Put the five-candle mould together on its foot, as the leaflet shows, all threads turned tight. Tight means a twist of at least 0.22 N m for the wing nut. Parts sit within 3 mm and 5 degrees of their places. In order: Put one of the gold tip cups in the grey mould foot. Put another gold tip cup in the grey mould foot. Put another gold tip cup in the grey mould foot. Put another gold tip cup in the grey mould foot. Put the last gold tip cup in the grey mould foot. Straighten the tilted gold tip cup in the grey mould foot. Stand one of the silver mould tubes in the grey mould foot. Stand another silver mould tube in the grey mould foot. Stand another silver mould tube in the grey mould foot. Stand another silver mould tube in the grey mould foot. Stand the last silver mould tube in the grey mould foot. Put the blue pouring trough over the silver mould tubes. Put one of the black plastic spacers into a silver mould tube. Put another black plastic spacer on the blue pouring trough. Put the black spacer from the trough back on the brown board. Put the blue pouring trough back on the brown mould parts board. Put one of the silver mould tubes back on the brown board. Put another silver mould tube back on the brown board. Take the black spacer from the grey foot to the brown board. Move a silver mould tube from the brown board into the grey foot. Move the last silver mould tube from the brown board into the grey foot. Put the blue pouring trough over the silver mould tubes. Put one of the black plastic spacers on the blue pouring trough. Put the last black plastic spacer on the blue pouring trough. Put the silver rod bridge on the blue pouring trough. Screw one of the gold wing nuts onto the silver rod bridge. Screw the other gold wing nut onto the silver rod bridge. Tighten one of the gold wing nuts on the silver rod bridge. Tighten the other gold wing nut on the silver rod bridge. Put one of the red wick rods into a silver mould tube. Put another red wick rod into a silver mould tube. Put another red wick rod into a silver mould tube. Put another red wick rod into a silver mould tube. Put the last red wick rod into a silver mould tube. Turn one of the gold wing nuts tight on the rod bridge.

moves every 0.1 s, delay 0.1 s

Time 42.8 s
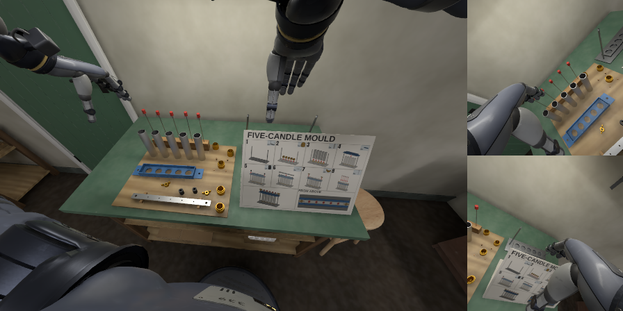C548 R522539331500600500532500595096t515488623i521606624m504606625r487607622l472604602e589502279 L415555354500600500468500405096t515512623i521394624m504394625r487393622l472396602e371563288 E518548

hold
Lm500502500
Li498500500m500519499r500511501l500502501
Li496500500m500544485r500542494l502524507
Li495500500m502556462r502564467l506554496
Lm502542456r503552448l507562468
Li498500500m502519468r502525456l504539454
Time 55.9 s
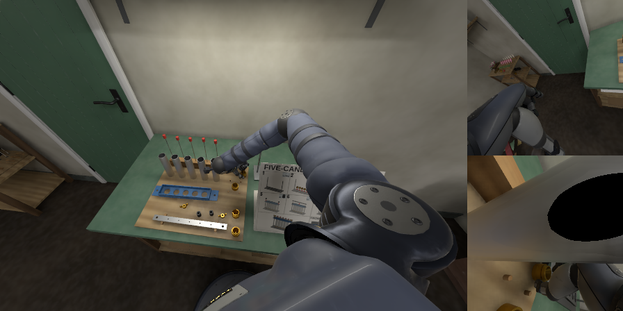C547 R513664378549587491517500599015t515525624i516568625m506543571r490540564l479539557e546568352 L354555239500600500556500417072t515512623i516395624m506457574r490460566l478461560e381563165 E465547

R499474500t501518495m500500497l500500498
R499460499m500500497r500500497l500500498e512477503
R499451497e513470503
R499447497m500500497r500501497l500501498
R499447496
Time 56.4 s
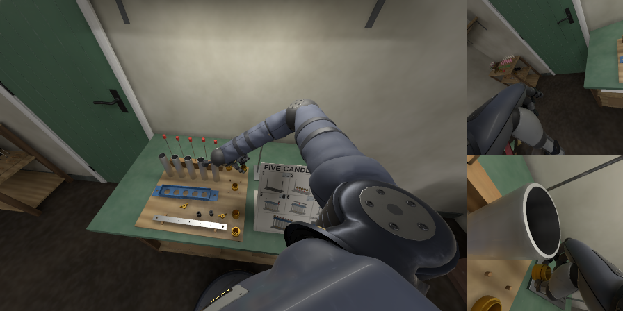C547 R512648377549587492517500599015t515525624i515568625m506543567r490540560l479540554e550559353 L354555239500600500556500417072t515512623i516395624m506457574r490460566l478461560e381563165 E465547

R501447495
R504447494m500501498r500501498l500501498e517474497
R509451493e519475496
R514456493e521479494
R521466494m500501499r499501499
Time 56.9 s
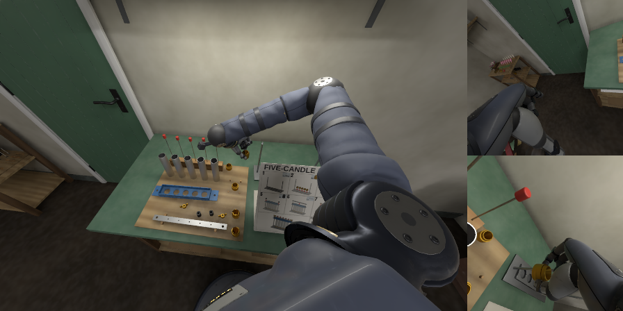C547 R514621374549587492517500599015t515525624i515568625m506544564r490541557l478541551e560546352 L354556239500600500556500417072t515512623i516395624m506457574r490460566l478461560e381564165 E465547

R529475496
R539484498
R547492500500501500500
R552501502500506500500
R553507504500512499500
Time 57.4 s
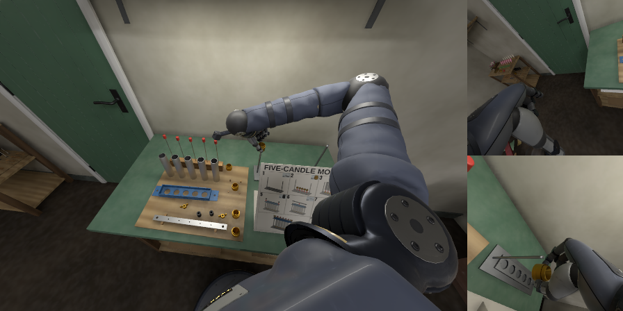C547 R531609372549587491517500598016t515525624i515568625m506545563r490542556l478541551e581543344 L354556239500600500556500417072t515512623i516395624m506457574r490460566l478461560e381563165 E465547

R552511506500515499500
R550514507500516499500
R550518508500516500500
R549520508500516500500
R548522508500515500500
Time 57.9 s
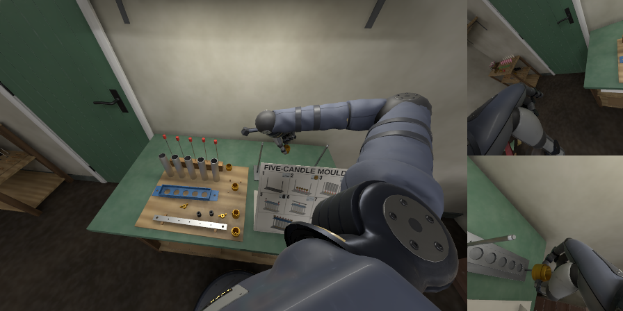C547 R559616375545587479542500591016t515525624i515568625m506545563r490542556l478541551e598549333 L354555239500600500556500417072t515512623i516395624m506457574r490460566l478461560e381564165 E465547

R546525509500515499500
R543530509500515499500
R539535509501514500500
R532540507501509500500
R524545506
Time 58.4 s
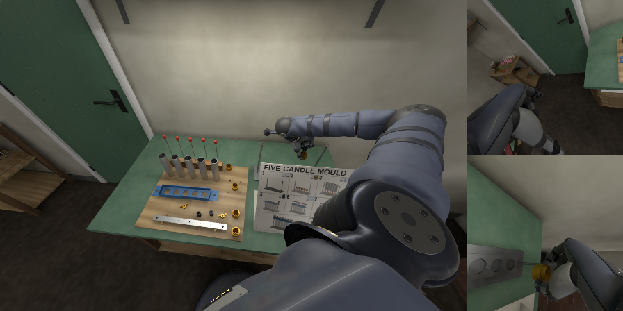C547 R583631379538586467566500575016t515525624i515568625m506545563r490542556l478541551e603552328 L354555239500600500556500417072t515512623i516395624m506457574r490460566l478461560e381564165 E465547

R515548504500501500500
R508547502e484516513
R503540501e485515512
R501530500
R499514500
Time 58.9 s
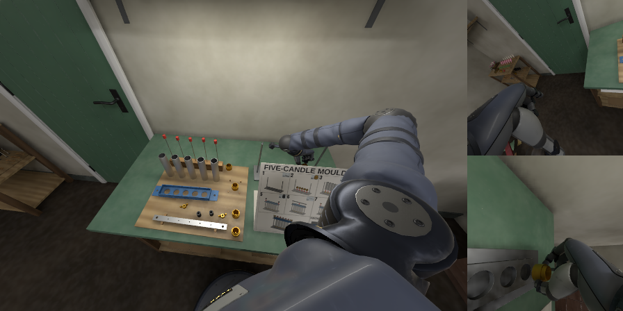C547 R591655380537586465569500573016t515525624i515568625m506545563r490542556l478541551e596558334 L354555239500600500556500417072t515512623i516395624m506457574r490460566l478461560e381563165 E465547

R499504499
hold
R500499500
hold
hold
R500500499
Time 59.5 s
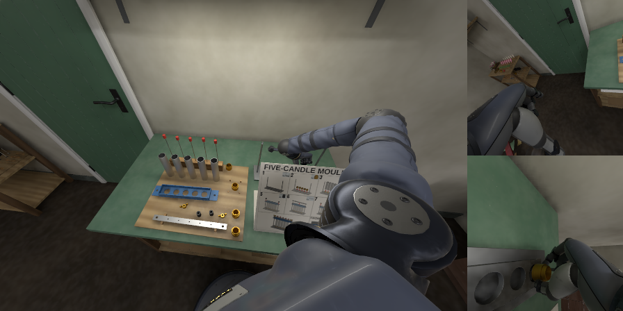C547 R591659380537586465569500573016t515525624i515568625m506545563r490542556l478541551e594559336 L354555239500600500556500417072t515512623i516395624m506457574r490460566l478461560e381563165 E465547

hold
R500500499
R500501499
R500502499
R500503500
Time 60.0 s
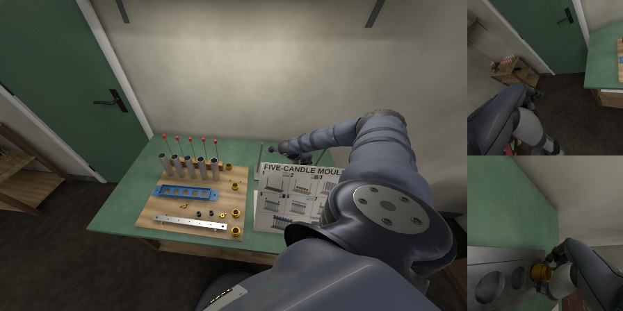C547 R591660380537586465569500573016t515525624i515568625m506545563r490542556l478541551e594559336 L354555239500600500556500417072t515512623i516395624m506457574r490460566l478461560e380563165 E465547

R500504500
R500504500
R500502500
hold
R500500500
